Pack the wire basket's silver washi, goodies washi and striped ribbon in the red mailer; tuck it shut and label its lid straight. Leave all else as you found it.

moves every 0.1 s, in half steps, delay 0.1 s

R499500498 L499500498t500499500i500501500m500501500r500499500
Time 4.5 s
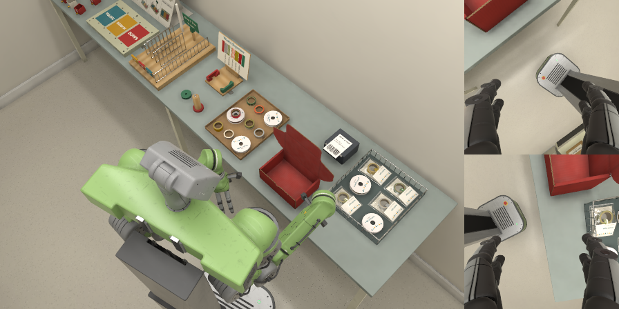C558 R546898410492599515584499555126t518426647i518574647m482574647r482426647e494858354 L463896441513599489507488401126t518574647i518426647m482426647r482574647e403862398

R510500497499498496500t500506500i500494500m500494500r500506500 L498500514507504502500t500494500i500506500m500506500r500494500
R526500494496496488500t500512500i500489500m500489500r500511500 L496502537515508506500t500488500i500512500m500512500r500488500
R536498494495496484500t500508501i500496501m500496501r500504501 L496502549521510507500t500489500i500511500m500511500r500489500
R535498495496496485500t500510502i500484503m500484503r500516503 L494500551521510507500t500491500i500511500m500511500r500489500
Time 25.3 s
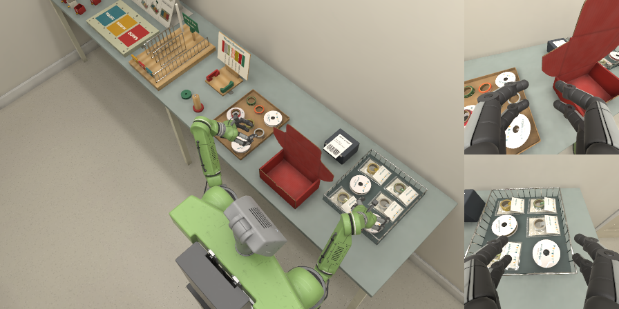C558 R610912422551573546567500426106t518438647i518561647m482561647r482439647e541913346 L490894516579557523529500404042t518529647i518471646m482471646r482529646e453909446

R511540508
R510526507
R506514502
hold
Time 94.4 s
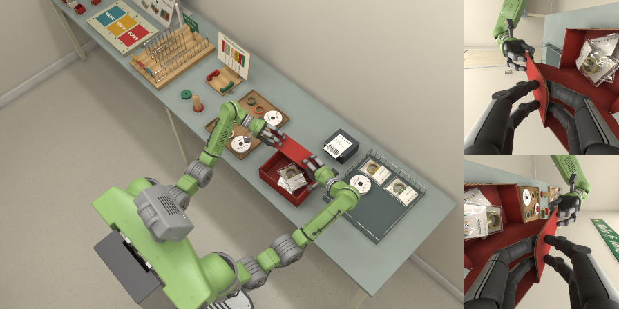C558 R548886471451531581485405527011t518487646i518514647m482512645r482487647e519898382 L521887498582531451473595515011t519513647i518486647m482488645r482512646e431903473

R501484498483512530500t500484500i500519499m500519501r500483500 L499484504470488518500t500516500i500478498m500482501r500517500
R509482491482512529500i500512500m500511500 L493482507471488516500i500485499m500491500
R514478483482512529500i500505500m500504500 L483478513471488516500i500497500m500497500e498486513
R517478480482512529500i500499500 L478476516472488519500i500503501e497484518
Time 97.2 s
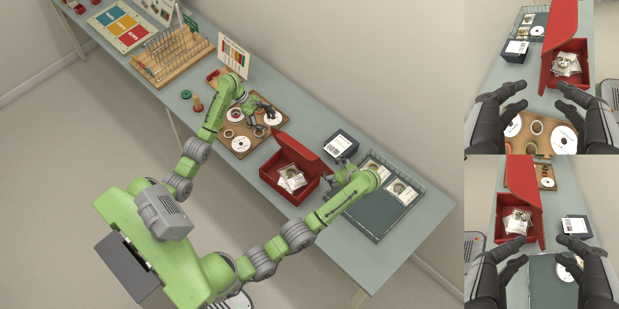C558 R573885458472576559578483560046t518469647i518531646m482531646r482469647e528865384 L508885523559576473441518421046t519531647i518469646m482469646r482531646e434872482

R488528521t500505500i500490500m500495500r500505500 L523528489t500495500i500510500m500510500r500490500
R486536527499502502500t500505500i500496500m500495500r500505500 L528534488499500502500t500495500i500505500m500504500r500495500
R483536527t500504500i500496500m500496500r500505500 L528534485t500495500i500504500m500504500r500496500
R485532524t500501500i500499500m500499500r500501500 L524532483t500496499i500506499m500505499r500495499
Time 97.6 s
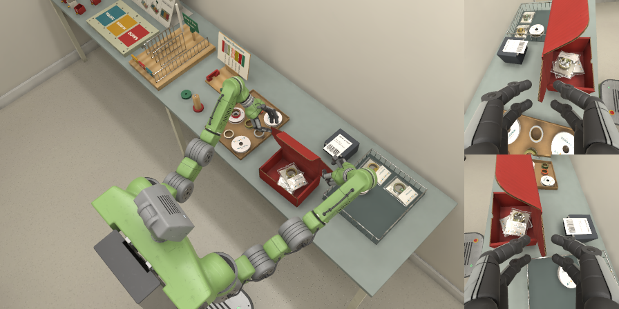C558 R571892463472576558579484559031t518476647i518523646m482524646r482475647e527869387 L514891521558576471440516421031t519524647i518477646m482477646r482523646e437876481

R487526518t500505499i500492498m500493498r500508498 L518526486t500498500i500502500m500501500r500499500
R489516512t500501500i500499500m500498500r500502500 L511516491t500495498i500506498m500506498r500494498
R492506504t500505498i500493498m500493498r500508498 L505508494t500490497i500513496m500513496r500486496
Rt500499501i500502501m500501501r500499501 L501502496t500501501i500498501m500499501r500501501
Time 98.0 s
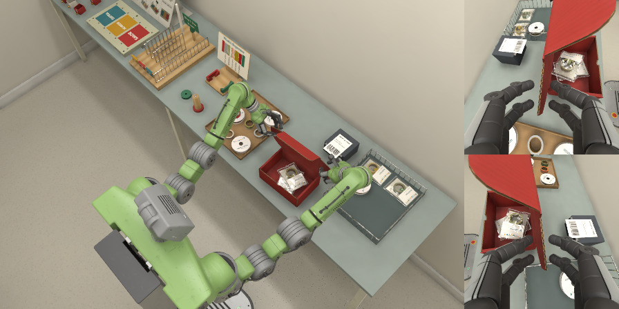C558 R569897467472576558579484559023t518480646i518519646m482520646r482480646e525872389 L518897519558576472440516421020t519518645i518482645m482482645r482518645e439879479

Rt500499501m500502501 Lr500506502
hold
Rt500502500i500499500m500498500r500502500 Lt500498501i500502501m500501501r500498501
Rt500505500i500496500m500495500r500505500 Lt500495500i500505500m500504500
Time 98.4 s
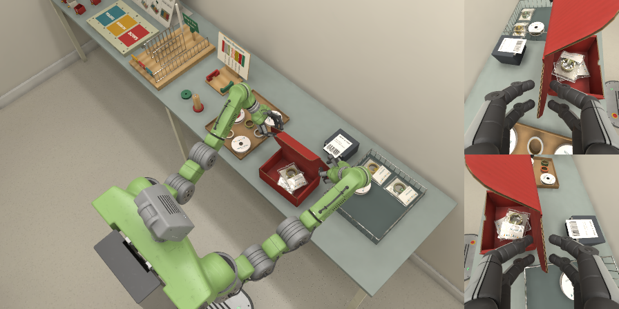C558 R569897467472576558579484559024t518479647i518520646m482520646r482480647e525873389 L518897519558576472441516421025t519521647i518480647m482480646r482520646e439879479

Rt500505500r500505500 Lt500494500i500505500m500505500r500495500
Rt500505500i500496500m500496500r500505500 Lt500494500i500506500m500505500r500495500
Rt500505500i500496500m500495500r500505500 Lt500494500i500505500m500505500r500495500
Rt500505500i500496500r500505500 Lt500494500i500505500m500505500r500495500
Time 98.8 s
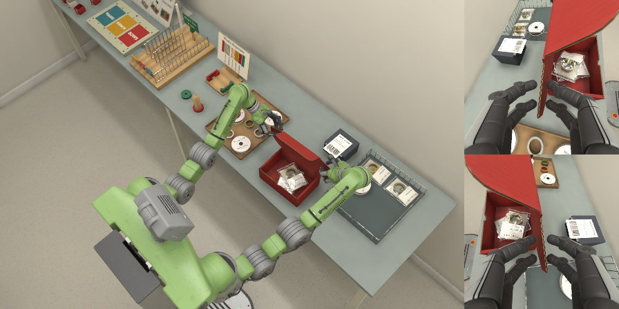C558 R569897467472576558579484559014t518486647i518515646m482515646r482485647e525873389 L518897519558576472441516421011t519513647i518486647m482486647r482514647e439879479

Rt500505500i500496500m500495500r500505500 Lt500494500i500506500m500505500r500495500
Rt500505500i500496500m500495500r500505500 Lt500494500i500505500m500505500r500495500
Rt500505500i500496500m500495500r500505500 Lt500499500i500506500m500505500r500495500
Rt500505500i500496500m500499500r500505500 Lt500495498i500506498m500505498r500496498
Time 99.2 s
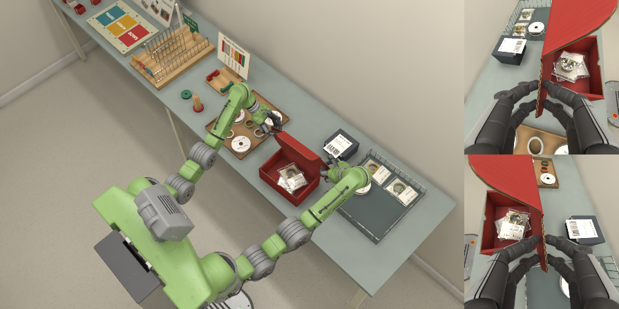C558 R569897467472576558579484559004t518491647i518511646m482510647r482490647e525873389 L518897519558576472441516421001t519508648i518491647m482490647r482509647e439879479

Rt501500500i500495500m500501500r500504500 Lt500489494i500515492m500514493r500487493
Rt500504498i500494498m500492497r500506497 Lt500483491i500523487m500521488r500479488
Rt500511494i500485492m500482491r500514492 Lt500482490i500524486m500523487r500477487
Rt500517491i500478487m500475487r500522487 Lr500478488
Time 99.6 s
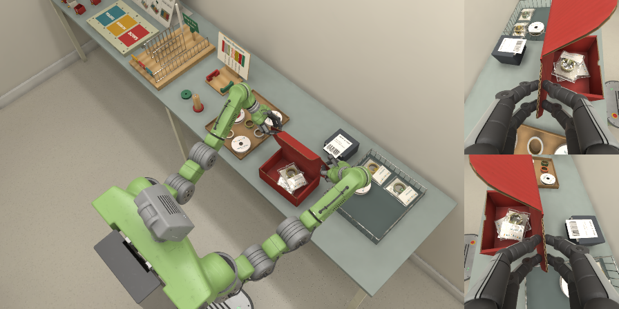C558 R569897467472576558579484559000t519493647i518509647m482510647r482494647e525872389 L518897519558576472440516421000t519506647i518493647m482493646r482507646e439879479

R498498496500502500500i500477487m500475486r500523486 L497498498500498500500i500524486
R495498494500510503500t500516491i500478488m500476487r500522487 L492498494498490499500
R490498490500520503500e495510496 L490498490497480500500e494534488
R485498487500528503500e478550489 L488498486496472499500e497520493
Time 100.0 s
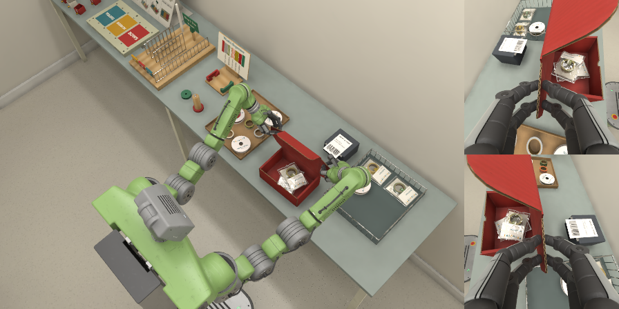C558 R569897467473576559581485556000t518495646i518508646m482508646r482495646e525874388 L518897519559576473443516419000t519506646i518493647m482493646r482506646e438881479

R483498486499534504500r500522488 L487498483494466501500
R482500487501538506500 L487500481494462501500
R483500490501538506500 L491498481494462498500
R480500493501536508500 L491500481494464498500
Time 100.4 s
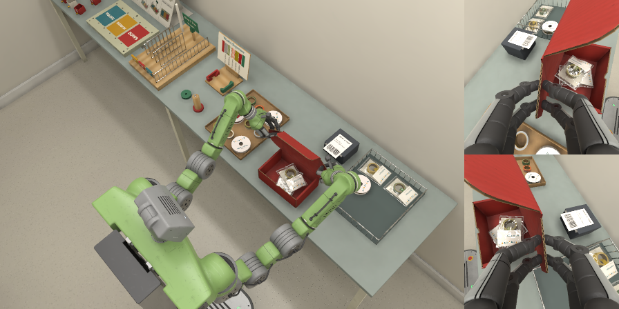C558 R565897465488575565594488532000t518494646i518508646m482508646r482495646e516887385 L516897516564576487467512406000t519506647i518493647m482492646r482505645e435891470

R479500495501536508500 L494500481493464500500r500481489
R481500496503536507500 L497500480491462499500
R480500498503536507500 L497500480492462497500
R480500498504538508500 L498500479494464495500
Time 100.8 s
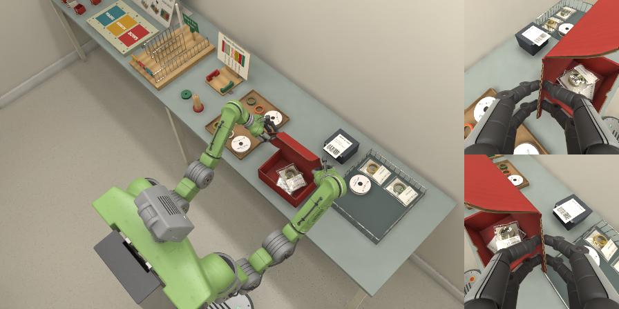C558 R562897464502575567600492505000t518494646i518507646m482508646r482495646e509894383 L515897512566575502495507400000t519507647i518493646m482492646r482505645e433897463

R480500500504538508500 L500500480494464495500
R479500502504536508500 L501500478491464496500
R479500502504536508500 L502500480492464494500
R480500503505536506500 L504500481494464495500
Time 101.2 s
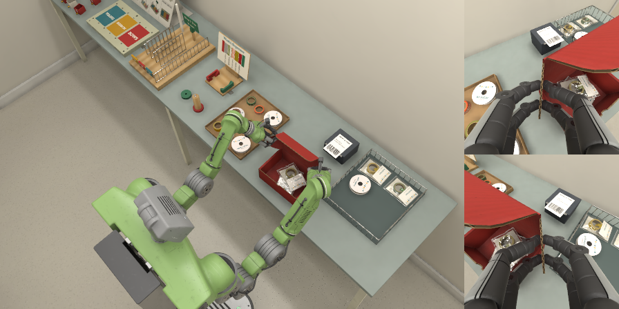C558 R558897464517574565597498477000t518494646i518507646m482508646r482495646e502899382 L515897509566574516522502402000t519506647i518493646m482492646r482506645e432902456

R482500504505536506500 L504498481494464495500
R481500506507536507500 L506498482494464495500
R483500507507536507500 L508500481493462493500
R484500508505536506500 L508500481493462493500
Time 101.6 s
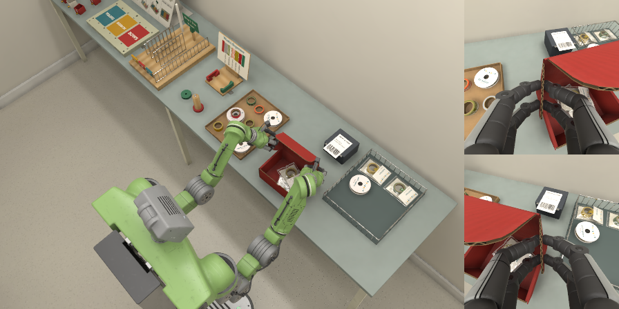C558 R555898465531573562587504451000t518494646i518507645m482508646r482495646e495902383 L516897506562573531548496412000t519507647i518494646m482493646r482506645e434905449

R483500510506536505500 L508500481495464494500
R483500510508536506500 L511498485495464494500
R483500510508536506500 L511500485493466493500
R483504507512532501500 L506502482498468489500
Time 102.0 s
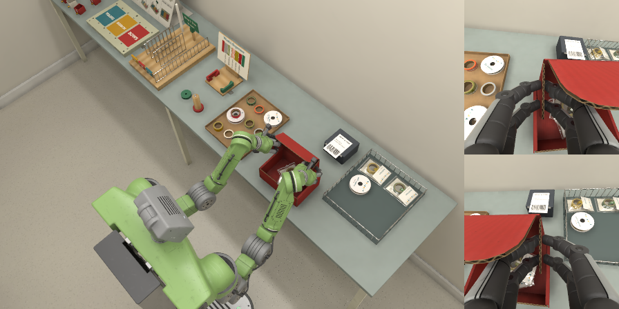C558 R553898467544571555570511430000t518494646i518507645m482508646r482494646e490903386 L518898503555572544570490429000t519507647i518494646m482493646r482506645e436905444

R480508500516526494500 L500508480504474484500
R477514488522514486500 L489514475514486478500
R474522479526504477500 L480520473523496475500
R475526477527500473500t500517491i500480489m500478488 L477526474527500473500
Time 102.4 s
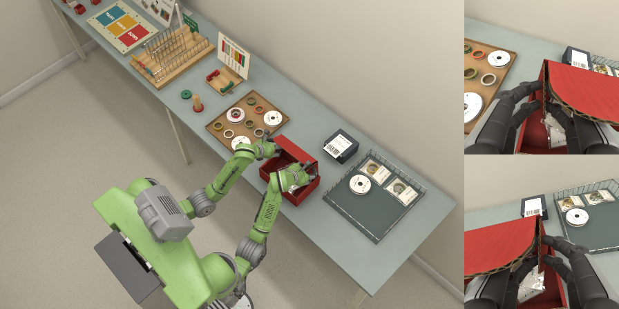C558 R549900466557561556559517421000t518494646i518507645m482507646r482494646e481914379 L517900499556561556578483440000t519507647i518494646m482493645r482506646e430916436

R476528478527498473500 L478528476527500473500
R481532479524498473500 L478532479528502475500
R482534480523496472500 L480534483529506477500
R485534479521492468500 L481534486531508481500t500482490m500521489r500480489
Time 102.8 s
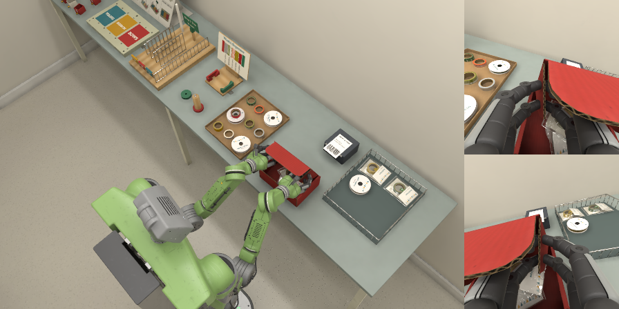C558 R544905462566537565563519425000t518494646i518507645m482507645r482494646e471928364 L512905495566537566575481436000t519507647i518494646m482493645r482506646e414930426

R488534479517488466500 L479534488532510483500
R492536480515488466500 L481534489533512485500
R493536483513490468500 L483534493535512486500
R495532487513492472500 L486530495531510488500
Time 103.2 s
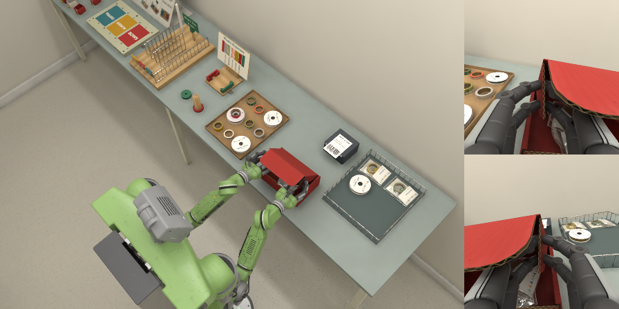C558 R542911458566512574573512432000t518494646i518507645m482507645r482494646e464936350 L509911492574512566567488427000t519507647i518494646m482493645r482506646e399938419

R498526489509492477500 L490524497524506490500
R497516493505496486500m500478489 L494514498
R500506497502500494500 L497506498504502498500
hold
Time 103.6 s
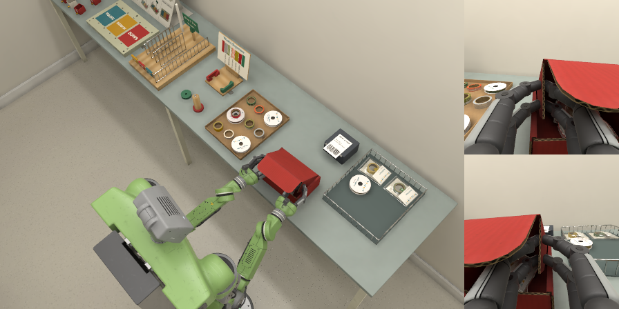C558 R542915456564499577577506436000t518494646i518507645m482507645r482494646e462938346 L507915492577499564564495423000t519507647i518494646m482493645r482506646e394940417

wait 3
Rt500513493i500484492m500484492r500518490 Lt500486493i500517491m500516493r500484492
Rt500505498i500494498m500494498r500506497 Lt500495498i500506498m500506498r500494498
Rt500499500i500501500m500501500r500499500 Lt500501500i500499500m500499500r500501500
Rt500499500i500501500m500501500r500499500 Lt500501500i500499500
Rt500498500i500501500m500501500r500499500 Lt500502499i500499499m500499499r500501499
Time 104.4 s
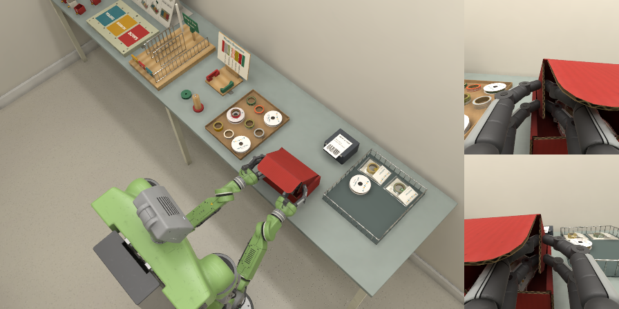C558 R542915456564499576576505436001t518492647i518509646m482509646r482492647e462938346 L507915492577499564564495423001t519509647i518491646m482491646r482508646e394940417

Ri500502500m500502500r500498500 Li500498500m500498500r500502500
Rt500494500i500506500m500505500r500493500 Lt500506500i500495500m500495500r500506500
Rt500489500i500512500m500512500r500488500 Lt500511500i500489500m500487500r500512500
Rt500485500i500516501m500519500r500484500 Lt500515500i500485500m500480500r500516500
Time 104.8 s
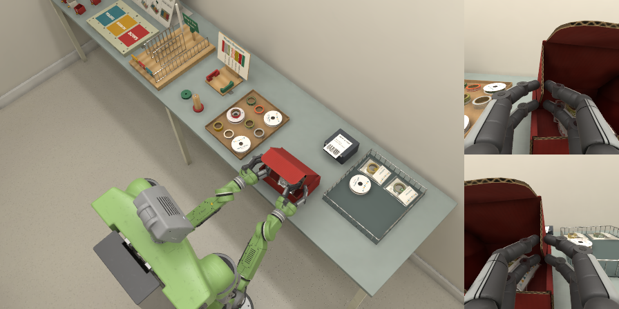C558 R542915457564499577576505436014t518486647i518515646m482515646r482486647e462939346 L507916492577499564564495423013t519515647i518486646m482485646r482514646e394940417

Rt500483500i500519501m500520500r500482500 Lt500517500i500482500m500480500r500518500
Rt500487500m500513500r500486500 Lt500513500i500486500m500488500r500514500
Ri500507500m500505500 Lm500495500
Lm500499501r500504501
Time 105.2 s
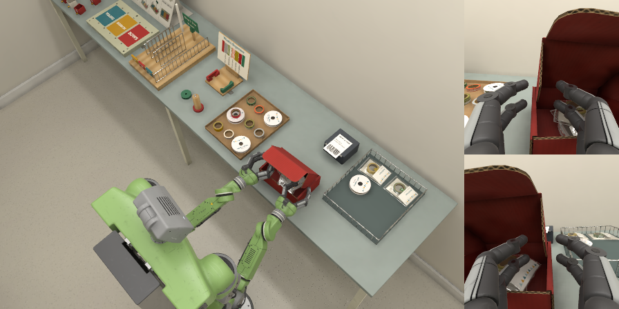C558 R542915457564499577576505436048t518468647i518533647m482533646r482469647e462939346 L507915492577499564564495423048t519532647i518468646m482467646r482532646e394940417

hold
R498498496
R495492487496502505500 L496498499502504504500
R492486477491504509500 L491496499504510508500
R487478466488508513500 L488494496505518511500
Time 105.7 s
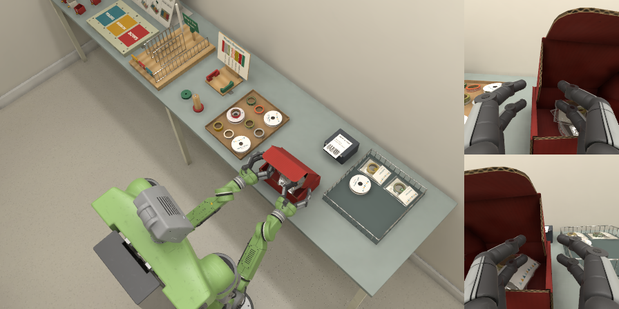C558 R542915455565501576576506435049t518467647i518533647m482533646r482467647e461938346 L507916492578500563563496422050t519533647i518467646m482467647r482533647e394940417

R487474456484510518500 L484494496506524512500
R498474454482508522500 L481492496509526514500
R514478461481504523500 L484490496510528517500
R538486475480496525500 L484490496510530517500
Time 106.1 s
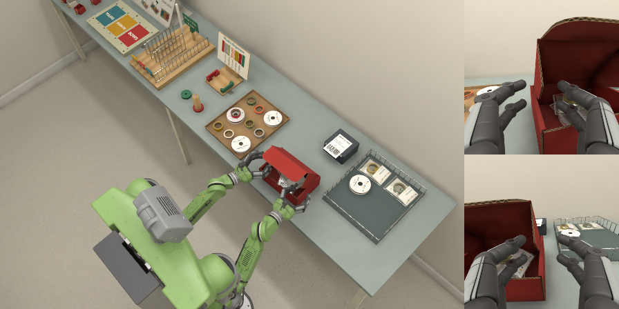C558 R540910446568520571571508430049t518467647i518533647m482533646r482467647e461934346 L503915491588505548547507412050t519533647i518467646m482467647r482533647e392938416

R559496490482488524500 L484488496510532517500
R571498507485480524500 L478480504510528520500
R575500519486478522500 L469470515515522521500
R573498533489476522500 L461456534519508518500
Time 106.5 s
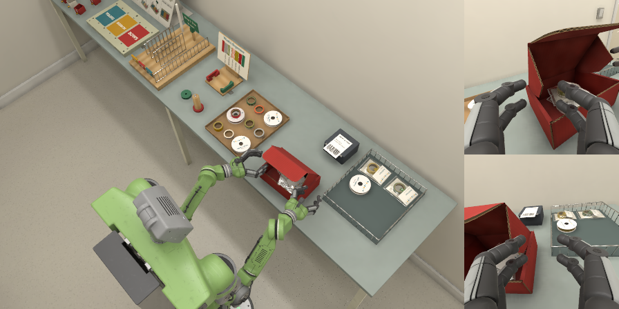C558 R553910445555540573576512437049t518467647i518533647m482533646r482467647e475927357 L499911491594515529526520406050t519533647i518467646m482467647r482533647e397937421

R569496545491476523500 L457442550522494518500
R566494552491476523500 L466432547523490519500
R562492557491476523500 L482426532525492520500
R556494562491476523500 L501426508526500521500
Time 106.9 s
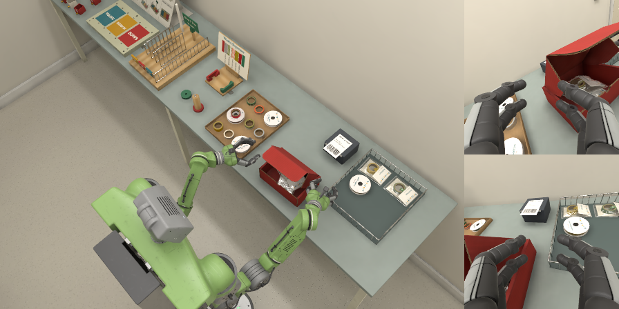C558 R568910456532554578584522450049t518467647i518533647m482533646r482467647e497913370 L491899501591523535524539411050t519533647i518467646m482467647r482533647e402932430

R550498568491478523500 L517428490525506523500
R537502576491480523500 L526432477521510525500
R519504583489482522500 L531438471520514527500
R494510587488488521500 L535440466521516525500
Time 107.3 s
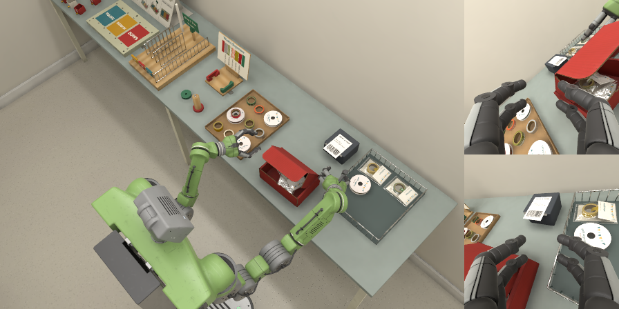C558 R578910471509563577586534463049t518467647i518533647m482533646r482467647e514894383 L496884498588533535511558419050t519533647i518467646m482467647r482533647e412922440

R470516587489492519500 L536442464520514524500
R447522580491498513500e499474556 L537446462520514524500
R433524573491502509500 L538454461521514525500
R425526567490506507500 L540466458522512524500
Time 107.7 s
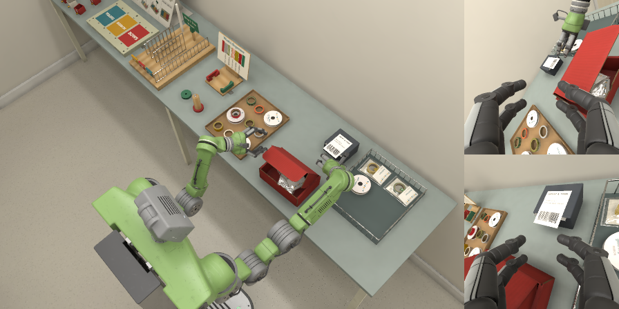C558 R571914489496570572584541464049t518467647i518533647m482533646r482467647e515886395 L504873491584544532490570429050t519533647i518467646m482467647r482533647e424909444

R422528560490506507500 L544478455524510522500
R424526554493506507500 L550494455526508521500e553480481
R431524544494506505500e482502519 L552508451528508520500e553496474
R449524520e472516512 L552518451529506518500e527504483
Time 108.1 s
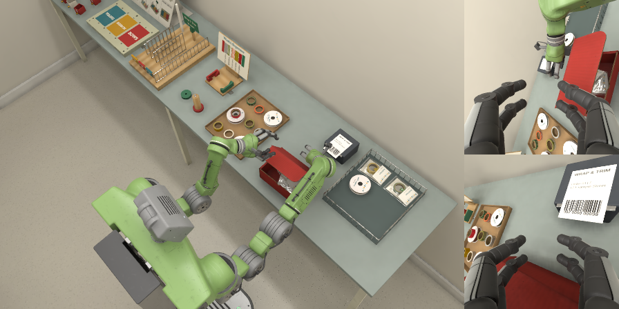C558 R554920502495574567580543458049t518467647i518533647m482533646r482467647e507886402 L515870481578552535472579445050t519533647i518467646m482467647r482533647e435905440

R466520495e487512501 L547522455526504516500e536510464
R478514486500500500500 L537520462521502512500
R487508488 L526512474514500508500
R493504493 L513508489508500503500
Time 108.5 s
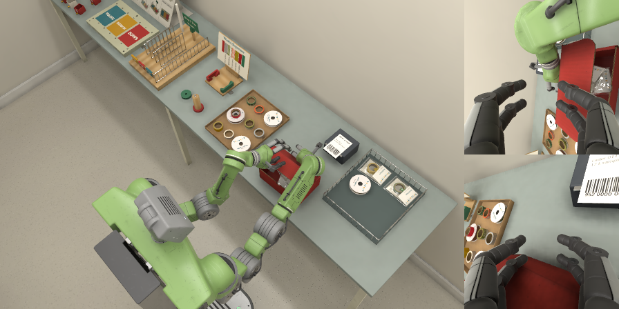C558 R548924502495575566579543456049t518467647i518533647m482533646r482467647e504889400 L523874474573554541463583459050t519533647i518467646m482467647r482533647e440906434

R497502498
hold
L497498498
hold
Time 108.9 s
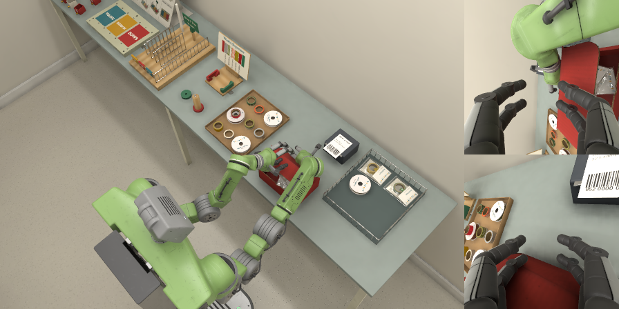C558 R548925501495575566579543456049t518467647i518533647m482533646r482467647e504890400 L525875473573553543461584462050t519533647i518467646m482467647r482533647e441907432

hold
L497508498
L494518495
L489528492
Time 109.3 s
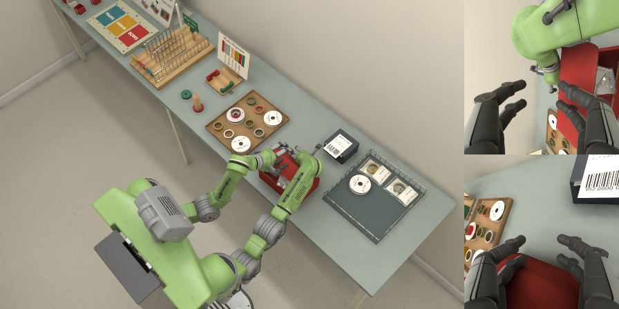C558 R548925501495575566579543456049t518467647i518533647m482533646r482467647e504890400 L525876472573553543461584462050t519533647i518467646m482467647r482533647e440908432

L485536487
L482544484499502502500
L482546484498502503500
L488548489495500504500
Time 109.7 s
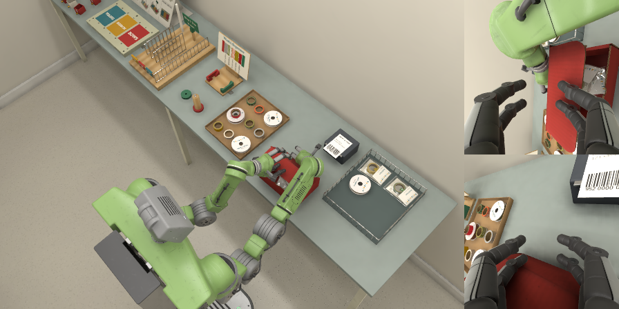C558 R548925501495575566579543456049t518467647i518533647m482533646r482467647e504890400 L522885470573554542460583462050t519533647i518467646m482467647r482532647e434915429

L495552494495498504500
L498552499496500505500r500502500
L502552504496500505500r500504500
L509542509496500502500
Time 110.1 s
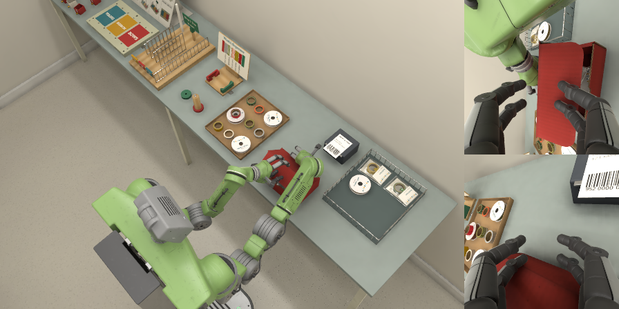C558 R548925501495575566579543456049t518467647i518533647m482533646r482467647e504890400 L521896468571558541458581459050t519533647i518467646m482467647r482530646e429920428

L511536513498500503500r500506501
Re503512502 L512528514498500503500r500506501e500502503
L512518511r500506501
Rr500499500 L505508506r500504501
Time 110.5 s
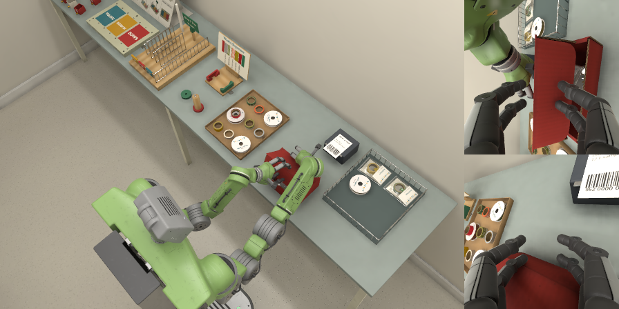C558 R548925501495575566579543456049t518467647i518533647m482533646r482467647e504891400 L523903471569560540456579457050t519533647i518467646m482467647r482534646e429921429

hold
L500500500r500501501
Lr500500501
L500500500r500499501
L500508500
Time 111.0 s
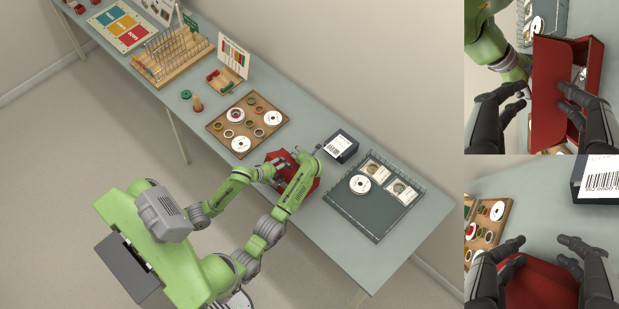C558 R548925501495575566579543456049t518467647i518533647m482533646r482467647e504891400 L523904471569560540456579457050t519533647i518467646m482467647r482536647e429921429

Rm500499501 L498516499501500498500r500498500
L497528498504500495500
L496534495r500498500
Rm500499500 L491532491500500500500
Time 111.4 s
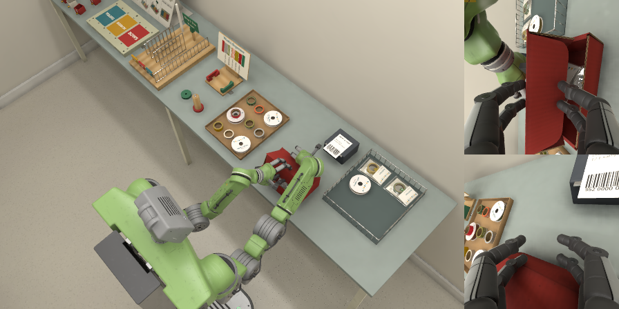C558 R548925501495575566579543456049t518467647i518533647m482533647r482467647e504891400 L523907471570559540457580457050t519533647i518467646m482466647r482535647e427923428

L489526487495502506500r500498500
Rr500499499 L489516487485502514500m500502499
Rm500500499 L490508490476500522500r500497500e534468517
L491504491474500526500m500504499e544462524
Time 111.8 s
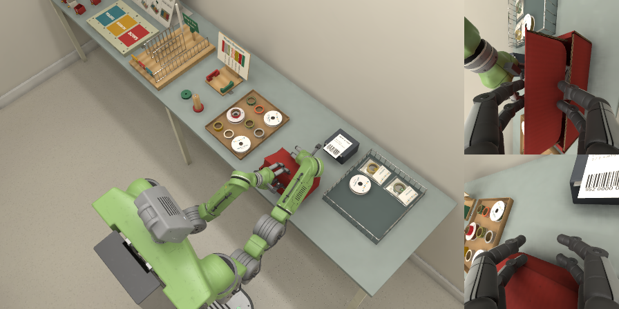C558 R548925501495575566579543456049t518467647i518533647m482533647r482467646e504891400 L521913469566566536452573452052t519533647i518466646m482464647r482535647e427922428

L491508491477500525500i500502501m500505500r500496500
L488526489486500517500m500506500r500499500
Rr500500501 L487538488493500507500i500501500m500506500r500501500
L490538490m500506500
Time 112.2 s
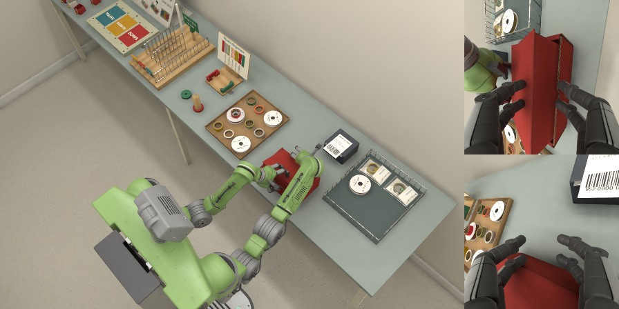C558 R548925501495575566579543456049t518467647i518533647m482533646r482466646e504891400 L519917467555579526442559443050t519533647i518467647m482465647r482532647e429919430

L495534494
Rr500501500 L496530495499500502500i500499500m500506499
L498522496m500506499
L498518496m500507499
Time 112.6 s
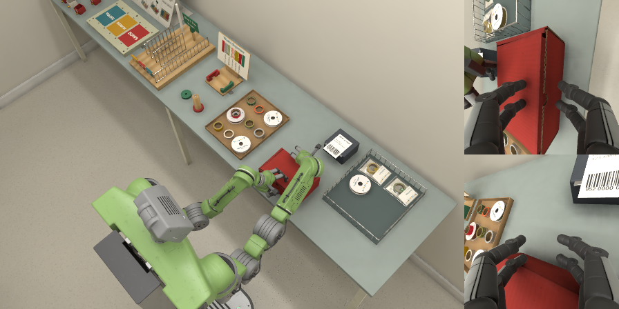C558 R548925501495575566579543456049t518467647i518533647m482533646r482466647e504891400 L518924466554580525442557442050t519533647i518467647m482466647r482533647e427922429

L497514498
hold
L498506499
Lm500508499
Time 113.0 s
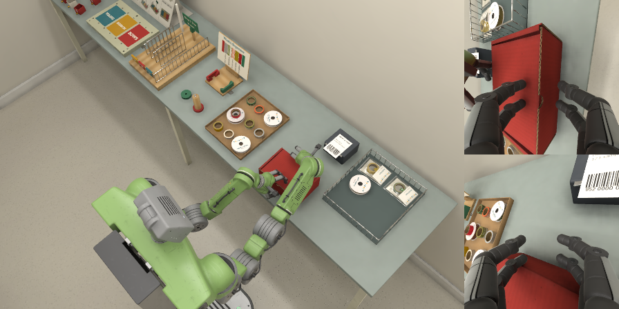C558 R548925501495575566579543456049t518467647i518533647m482533646r482467647e504891400 L517926465555580525442558443050t519533647i518467647m482465647r482533647e426923429

Lm500509499
R500496500t500504500i500497500m500498500r500503500 L498502499t500497500i500503500m500504500r500497500
R502482501500498497500t500506500i500495500m500495500r500505500 L494488501496498499500t500495500i500505500m500501500r500495500
R503464502499496492500t500506500i500495500r500505500 L489468502492496497500t500495500i500505500r500495500
R506446505494492484500t500505500i500495500m500496500r500505500 L484442506488492496500t500495500i500505500m500499500r500494500
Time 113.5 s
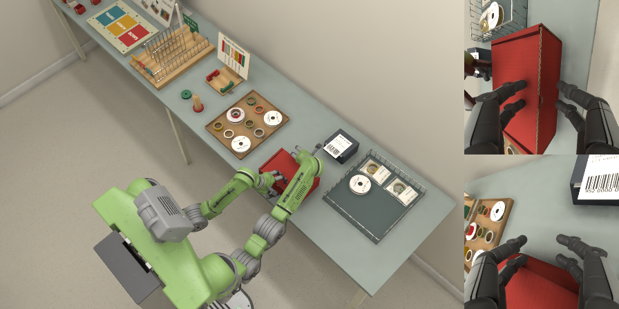C558 R548923502496575566580542457042t518472647i518530647m482530646r482470647e504889401 L517924465555580524443557441043t519530647i518470647m482466647r482530647e426922429

R509440504492488477500i500495500m500496500r500505500 L477428511485488494500t500495500i500505500r500494500
R510454503491486474500t500502499i500497499m500498500r500502499 L479434522480484490500t500495500i500505500r500494500
R511478498489484470500t500508498i500489497m500490498r500510497 L483452534475480490500t500495500i500505500r500494500
R514488498489482467500t500501500i500498500m500499500r500501500 L484464543471478489500t500495500i500505500r500494500
